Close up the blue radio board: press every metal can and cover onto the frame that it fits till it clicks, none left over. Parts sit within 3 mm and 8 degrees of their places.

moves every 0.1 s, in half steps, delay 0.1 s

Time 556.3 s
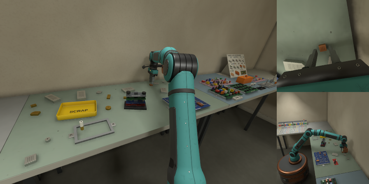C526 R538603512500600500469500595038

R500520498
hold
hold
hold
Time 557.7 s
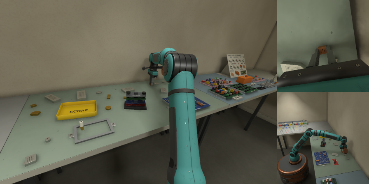C526 R538604512500600500469500595024

R548436449500498500500
R577452418500494500500
R604474390500492500500
R620484372500490500500
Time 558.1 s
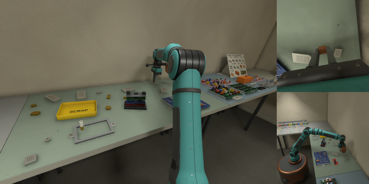C526 R549596501499600500467500594024

R627492364500490498500
R629496361500490498500
R629498359500490498500
R631496359500490498500
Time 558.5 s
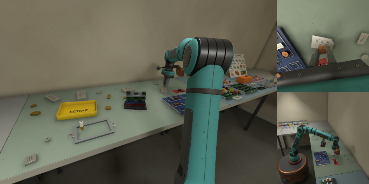C526 R569595480499600500462500592024

R631496359500490498500
R631496361498490498500
R629496363498492500500
R620498370498492500500
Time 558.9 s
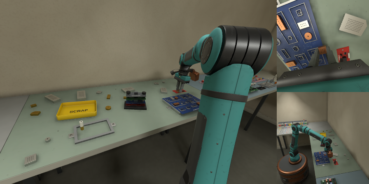C526 R588595460500600500457500590024

R598502394500494500500
R570508423500494498500
R541514456
R520514478
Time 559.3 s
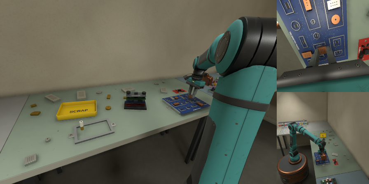C526 R603596444499600500454500589024

R507510491
hold
hold
hold
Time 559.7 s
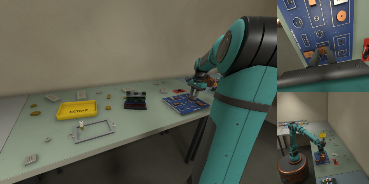C526 R605598442500600500454500589024

R500504498
R500512500
R500516500
R500516498
R500516498
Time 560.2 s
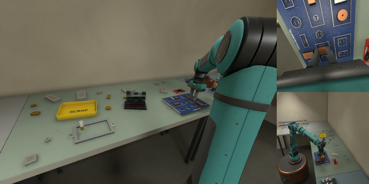C526 R605601442500600500454500589024

R500518498
R500522498
R500526498
R500524498
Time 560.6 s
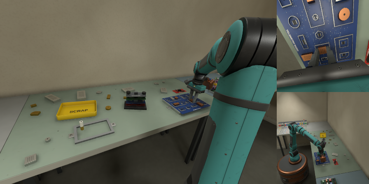C526 R605603442500600500454500589024

R500522498
R500512498
R500502498
R500500498
hold
hold
hold
R500496498
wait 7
R500496498500500500510
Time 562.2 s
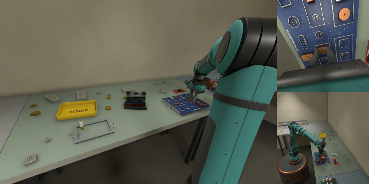C526 R605603442500600500454500589024

R500496498500500500506
hold
hold
hold
R498486496
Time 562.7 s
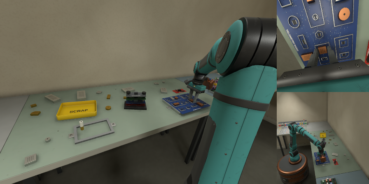C526 R605603442500600500454500589030

R498476500
R493462507
R483456524500504500511
R462464556500510500500
